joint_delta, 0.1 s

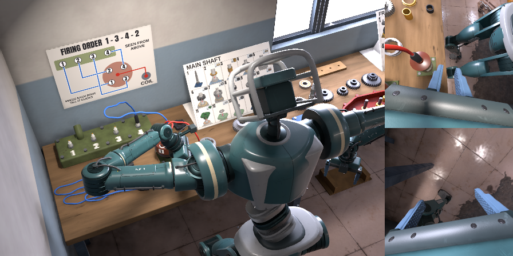R joints 47 100 -114 124 -135 35 -89, 137 -431 695, 0 0 -100, -70 -71 0, 110. L joints 99 76 -109 138 111 -58 -52, 265 160 926, -16 -55 -82, -97 25 2, 26. Torso joints 362. Base. Camera -785 543 2211, 67 -24 -70, -37 -93 -3

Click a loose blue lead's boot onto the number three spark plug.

L496500502507504491481500
